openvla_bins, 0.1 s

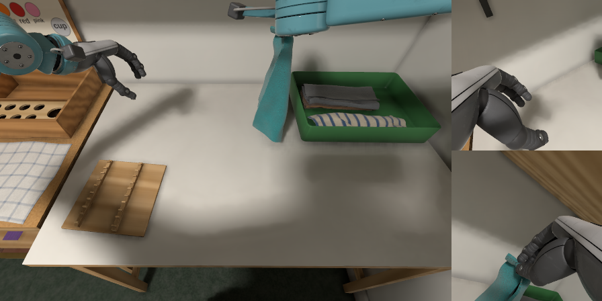R 122 -259 465, 2 11 99, 37 -92 9, 0, tips 14 42 123, 19 57 125, 4 56 125. L -211 -157 506, 43 46 77, -9 88 -48, 53, tips 15 -13 124, 21 -81 125, 4 -81 125. Base. Head 0 52. Camera 521, 0 -62 -78

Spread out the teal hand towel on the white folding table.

128 128 128 128 128 128 0 128 128 128 128 128 128 128 128 128 128 128 128 128 128 128 140 128 128 128 128 128 128 128 128 128 128 128 128 128 128
